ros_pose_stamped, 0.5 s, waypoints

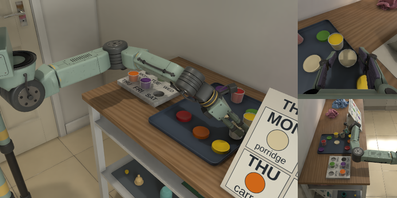R 861 -288 59, 69 -21 -69, -28 -96 0, 63. Base. Camera 293 -852 629, 33 77 -54, 92 -40 0
pose: {position: {x: 0.8608, y: -0.2881, z: 0.0585}, orientation: {x: 0.910, y: -0.132, z: 0.389, w: 0.057}}
gripper: {position: 0.0628}
base: {forward: 0.0000, left: 0.0000, turn_left: 0.000}

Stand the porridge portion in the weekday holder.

pose: {position: {x: 0.8607, y: -0.2882, z: 0.0539}, orientation: {x: 0.910, y: -0.133, z: 0.390, w: 0.057}}
gripper: {position: 0.0438}
base: {forward: -0.0003, left: 0.0002, turn_left: 0.000}
